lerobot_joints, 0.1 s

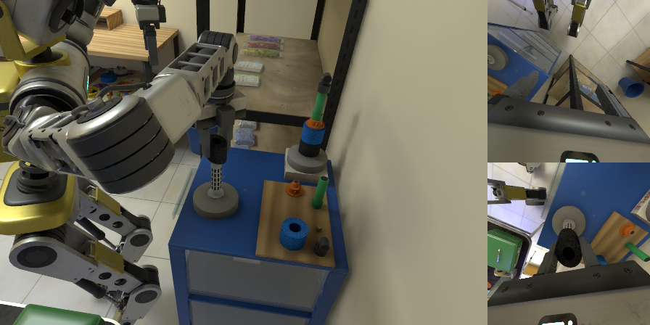R joints 133 55 -114 118 -63 91 -45, 358 -222 170, 0 0 -100, 97 23 0, 39. L joints 143 38 -98 117 -41 94 -102, 270 111 269, 0 0 -100, 0 100 0, 110. Torso joints 373. Base. Camera 208 -746 558, 30 73 -61, 94 -34 6
{"right_j1.pos": 133.3, "right_j2.pos": 55.1, "right_j3.pos": -113.9, "right_j4.pos": 118.2, "right_j5.pos": -63.4, "right_j6.pos": 90.5, "right_j7.pos": -45.2, "right_grip.pos": 36, "left_j1.pos": 143.4, "left_j2.pos": 37.7, "left_j3.pos": -97.9, "left_j4.pos": 117.4, "left_j5.pos": -41.2, "left_j6.pos": 93.8, "left_j7.pos": -101.7, "left_grip.pos": 100, "t1.pos": 372.6, "forward.pos": 0.0, "left.pos": 0.0, "turn_left.pos": 0.0}

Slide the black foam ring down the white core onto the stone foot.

{"right_j1.pos": 133.1, "right_j2.pos": 55.2, "right_j3.pos": -113.8, "right_j4.pos": 118.1, "right_j5.pos": -63.3, "right_j6.pos": 90.4, "right_j7.pos": -45.4, "right_grip.pos": 34, "left_j1.pos": 143.4, "left_j2.pos": 37.7, "left_j3.pos": -97.9, "left_j4.pos": 117.4, "left_j5.pos": -41.2, "left_j6.pos": 93.8, "left_j7.pos": -101.7, "left_grip.pos": 100, "t1.pos": 372.6, "forward.pos": 0.0, "left.pos": 0.0, "turn_left.pos": 0.0}
